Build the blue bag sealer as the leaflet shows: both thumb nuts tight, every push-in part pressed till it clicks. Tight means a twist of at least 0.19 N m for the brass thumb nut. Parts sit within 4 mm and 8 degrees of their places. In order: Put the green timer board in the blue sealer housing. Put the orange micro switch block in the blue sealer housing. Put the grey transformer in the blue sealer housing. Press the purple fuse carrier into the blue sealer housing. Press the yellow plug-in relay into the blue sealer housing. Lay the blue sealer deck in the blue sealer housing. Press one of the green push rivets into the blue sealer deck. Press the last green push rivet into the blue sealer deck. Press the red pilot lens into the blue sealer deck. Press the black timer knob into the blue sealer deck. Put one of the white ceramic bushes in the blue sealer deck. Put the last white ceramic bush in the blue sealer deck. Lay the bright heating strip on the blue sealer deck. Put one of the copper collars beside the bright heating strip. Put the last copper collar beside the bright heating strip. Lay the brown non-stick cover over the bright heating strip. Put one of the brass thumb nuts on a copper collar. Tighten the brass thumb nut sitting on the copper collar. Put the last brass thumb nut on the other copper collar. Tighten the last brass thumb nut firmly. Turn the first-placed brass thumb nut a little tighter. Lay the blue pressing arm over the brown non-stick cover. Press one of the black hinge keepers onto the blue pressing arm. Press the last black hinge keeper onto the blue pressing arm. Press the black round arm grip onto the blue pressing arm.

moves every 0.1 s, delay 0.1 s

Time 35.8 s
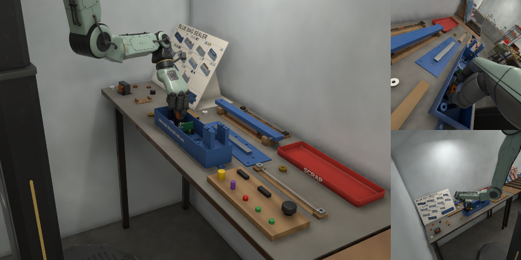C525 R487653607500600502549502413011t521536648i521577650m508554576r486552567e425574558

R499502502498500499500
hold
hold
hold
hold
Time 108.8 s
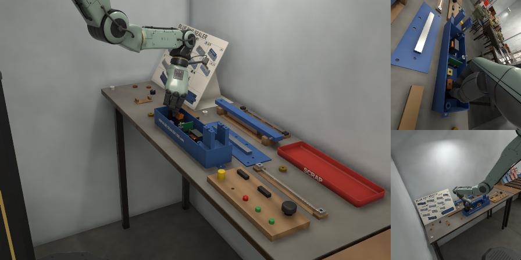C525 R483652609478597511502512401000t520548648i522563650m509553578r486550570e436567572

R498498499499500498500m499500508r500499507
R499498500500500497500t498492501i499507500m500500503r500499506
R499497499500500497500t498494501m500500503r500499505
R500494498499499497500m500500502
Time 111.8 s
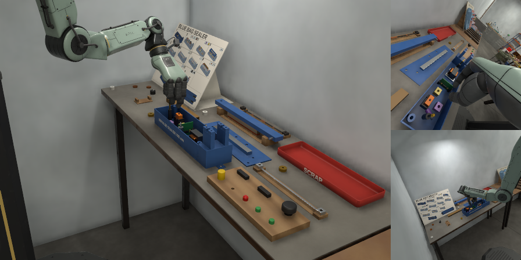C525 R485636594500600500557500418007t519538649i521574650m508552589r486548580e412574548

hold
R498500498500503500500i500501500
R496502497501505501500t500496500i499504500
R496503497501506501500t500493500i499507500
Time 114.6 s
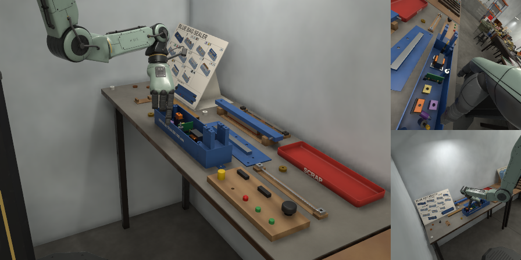C525 R477644588497600508518509402081t519487647i519622649m508552589r486548580e413574547

R499502500500502501500
R499502499500502501500
R499502499500502501500
R499502500500502500500
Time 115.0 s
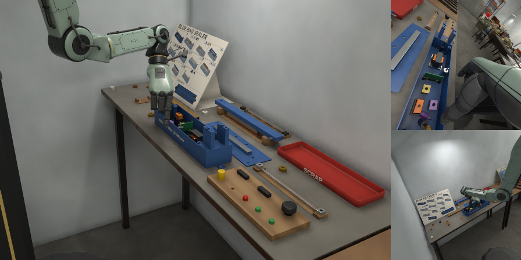C525 R476644587496600508514509401081t519487647i519622649m508552589r486548580e414574548

R499502500500502500500
R499502500500503501500
R499502500500503501500
R498502499500502500500
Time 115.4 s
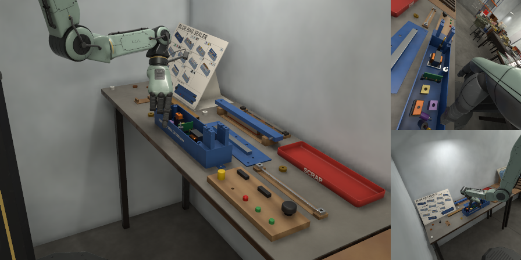C525 R475645587496600508510509401081t519487647i519622649m508552589r486548580e414574549

R498502499500502500500
R499502500500502501500
R499501500500502501500
R499502499500503500500
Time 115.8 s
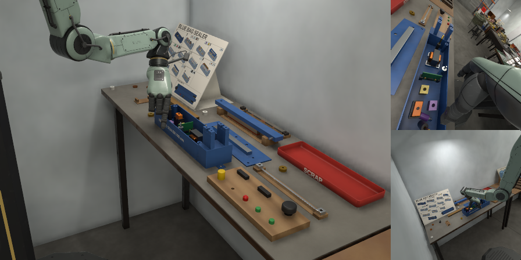C525 R475646587495600509507509401081t519487647i519622649m508552589r486548580e415574549

R499502499500503500500
R499502500500502501500
R498502500500502501500
R498502499500502500500
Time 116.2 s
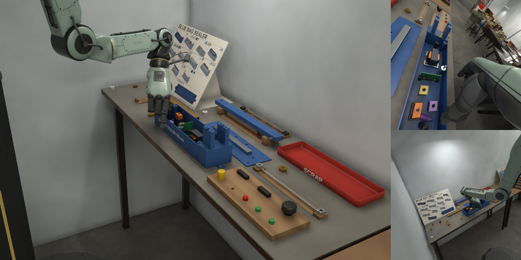C525 R474647587495599509503509400081t519487647i519622649m508552589r486548580e415573549

R499502499500502500500
hold
hold
hold
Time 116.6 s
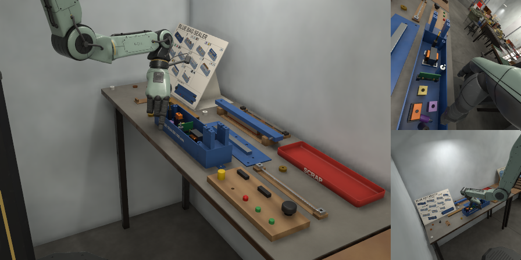C525 R474648587495599509500509400081t519487647i519622649m508552589r486548580e415573550

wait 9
R500504501496501502500
R500509501492501505500
R501510502491501505500
R501510502492501505500
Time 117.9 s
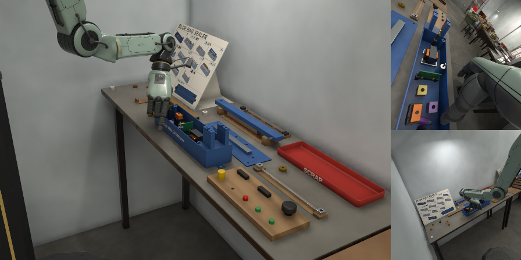C525 R473651587491600501499501400081t519487647i519622649m508552589r486548580e419572553

R500509502493501504500
R499507501494501503500
R499506500496501502500
R500506501497501502500
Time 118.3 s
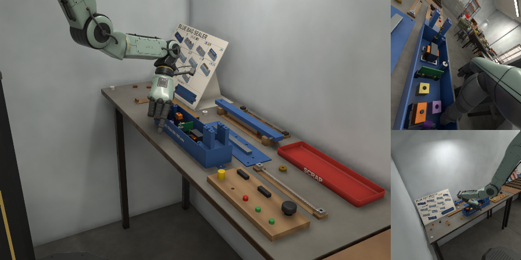C525 R473654587485599491497491400081t519487647i519622649m508552589r486548580e425568562

R501506501497501502500
R500506501496501501500
R500506501496501501500
R500505501497500501500
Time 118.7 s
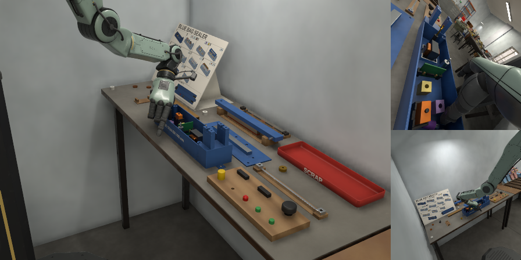C525 R473657587483597486496485401081t519487647i519622649m508552589r486548580e430565568

hold
hold
hold
hold
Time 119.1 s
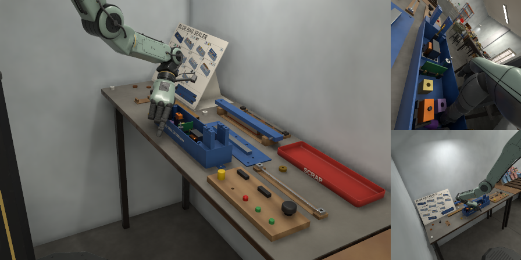C525 R473658587482597484496483402082t519487647i519622649m508552589r486548580e432563571

hold
hold
hold
Rt501501500
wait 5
R500500500t501501500
Rt501502500
Rt501504501
hold
R499500501t500503501
R499500502
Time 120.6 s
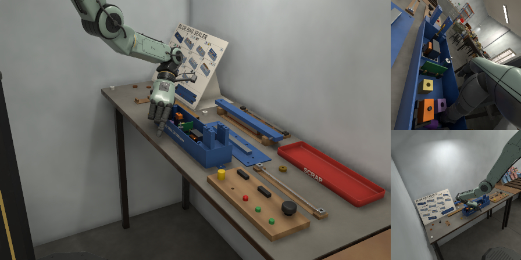C525 R473658587482597484496483402079t520489647i519622649m508552589r486548580e432563571

R499500502
R498500502
R498501503
R499501503
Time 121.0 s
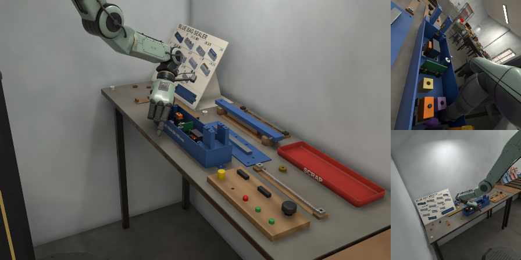C525 R472658588482597484496483402077t521491648i519622649m508552589r486548580e432563571

R500500503501500499500
R500500503
R500501502501500499500t499497500
R500501502501500499500t499496500
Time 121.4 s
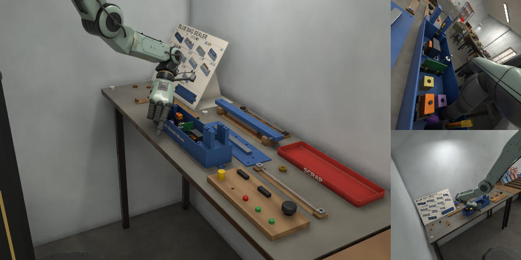C525 R472659589483597485496484401076t520492648i519622649m508552589r486548580e432563572

R500501501501500499500t500495499
R501500501501500498500
R501500500501500499500
hold
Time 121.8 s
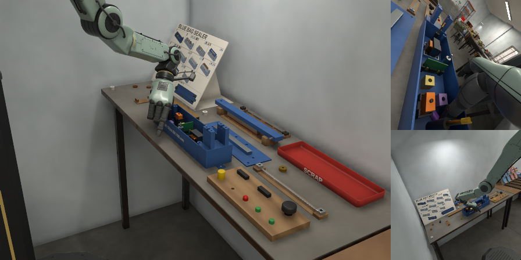C525 R473659590485598486496486401082t520487647i519622649m508552589r486548580e431563571

R500500500
hold
hold
hold
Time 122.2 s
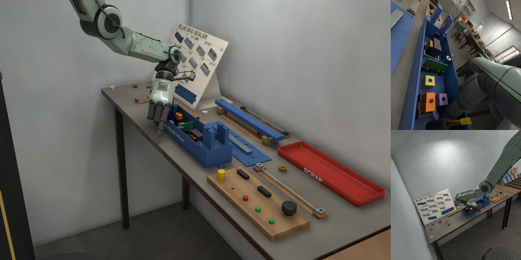C525 R473659590485598487496486401082t520487647i519622649m508552589r486548580e431564571

R497500501500500497500
R494499502500501494500
R493499503500501493500
R495500505499501493500
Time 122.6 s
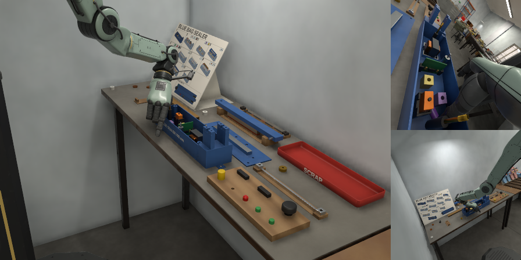C525 R471659591489599487494486401082t520487647i519622649m508552589r486548580e429565569

R496501505499501493500
R497501505500501492500
R498500504500500492500
R500500503499500492500
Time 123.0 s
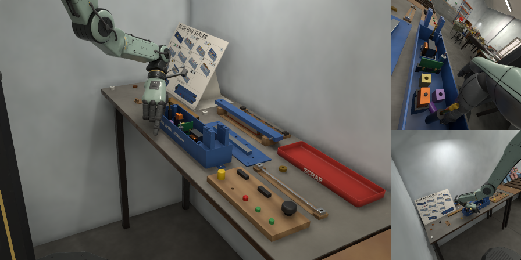C525 R470659593501599486491486401082t520486647i519622649m508552589r486548580e425566569

R501500502499499493500
R501500501499499495500
R502501500500500496500
R502500500500500496500
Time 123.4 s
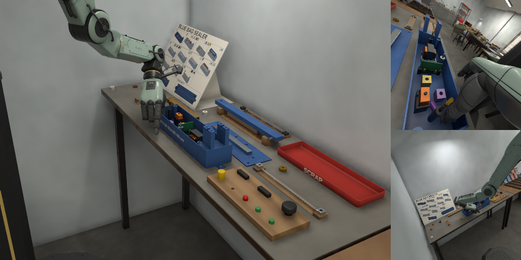C525 R471659593511598485491486401082t520486647i519622649m508552589r486548580e423567569

R501500499500499496500
R501500499499499496500
R502500499499499496500
R502500500500500496500
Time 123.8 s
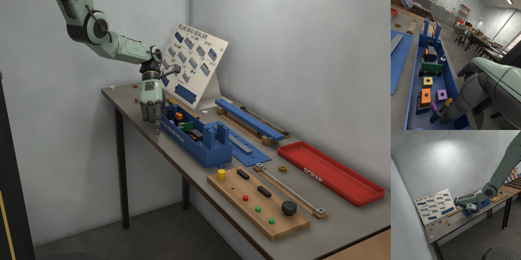C525 R472659593517597485491486401082t520486647i519622649m508552589r486548580e421567568

hold
hold
hold
hold
hold
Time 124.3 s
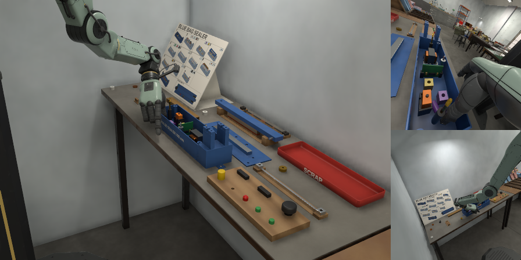C525 R472659593521597485490486401082t520486647i519623649m508552589r486548580e421567568

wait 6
R500501500501500499500
R500501499501500498500
R501501498502500498500
R501501499502500498500
